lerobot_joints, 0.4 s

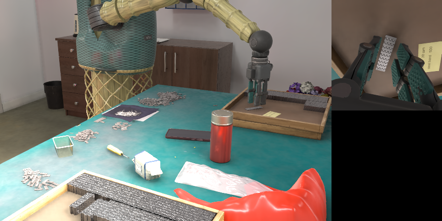R joints 110 -17 -29 54 -143 63 -80, 997 -171 74, 1 0 -100, 92 -39 1, 30. Torso joints 555. Camera 1656 -1423 495, -64 69 -32, 73 68 0
{"j1.pos": 109.6, "j2.pos": -16.7, "j3.pos": -29.2, "j4.pos": 54.0, "j5.pos": -142.5, "j6.pos": 63.2, "j7.pos": -80.5, "grip.pos": 27, "t1.pos": 554.7}

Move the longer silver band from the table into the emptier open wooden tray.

{"j1.pos": 123.7, "j2.pos": -18.8, "j3.pos": -22.1, "j4.pos": 74.8, "j5.pos": -138.1, "j6.pos": 44.6, "j7.pos": -89.5, "grip.pos": 47, "t1.pos": 555.3}
